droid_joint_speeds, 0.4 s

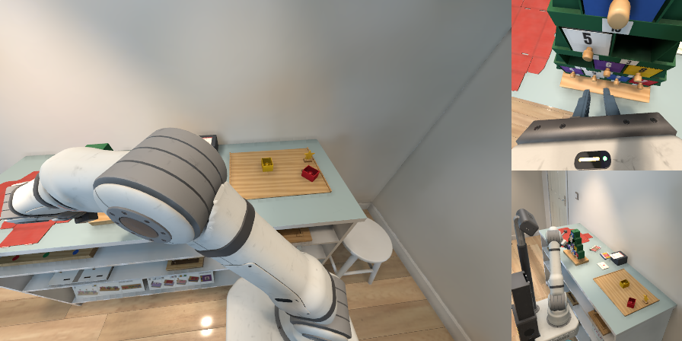R joints -72 30 88 -39 48 76, 361 586 126, 54 17 -82, 31 -95 1, 24. Torso joints 408. Base. Camera 5 142 584, 72 -7 -69, -9 -100 0

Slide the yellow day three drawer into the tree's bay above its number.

[0.47, -0.73, 0.78, 0.79, -0.66, -1.80, 0.78, 0.000, 0.000, 0.000, 0.000]
